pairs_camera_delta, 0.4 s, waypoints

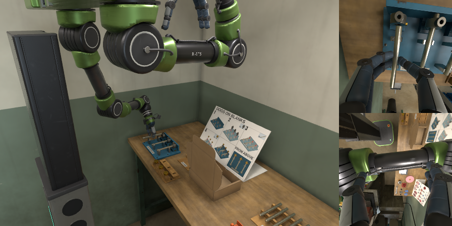R 48 -257 635, 0 92 39, 80 -24 55, 126, tips 0 -75 146, 12 74 147, -12 74 147. L -115 150 1491, 13 89 44, 48 34 -81, 6, tips 0 12 145, 12 -12 147, -12 -12 146. Base. Camera 1642, 0 -92 -39

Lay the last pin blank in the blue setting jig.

R: position x=+0 y=+0 z=-1 rotation rx=+0.1 ry=+0.0 rz=+0.1 | L: position x=+0 y=+3 z=+1 rotation rx=+0.6 ry=+0.1 rz=-0.3 grip=-6 thumb thumb_x=+0 thumb_y=-12 thumb_z=-5 index index_x=+0 index_y=+10 index_z=-4 middle middle_x=+0 middle_y=+10 middle_z=-4 | base forward=+0 left=+0 turn_left=+0.0
